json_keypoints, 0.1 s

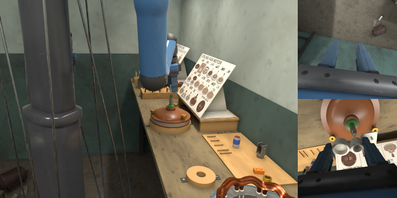R 492 -119 207, 12 -10 -99, 77 64 3, 64. L 348 458 217, 19 18 -97, -67 74 1, 40. Base. Camera -520 -591 515, 81 49 -32, 52 -85 2
{"right": {"points": [477.3, -107.5, 325.9, 459.7, -146.6, 206.1, 524.3, -92.4, 208.6]}, "left": {"points": [325.7, 437.1, 333.1, 327.8, 480.4, 217.3, 368.2, 436.2, 216.9]}, "base": [0.0, 0.0, 0.000]}

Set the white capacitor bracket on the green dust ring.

{"right": {"points": [479.1, -106.7, 310.9, 461.3, -144.4, 191.7, 521.0, -93.5, 192.5]}, "left": {"points": [325.7, 436.4, 333.5, 327.7, 479.7, 217.6, 368.1, 435.5, 217.3]}, "base": [-0.1, 0.1, 0.000]}
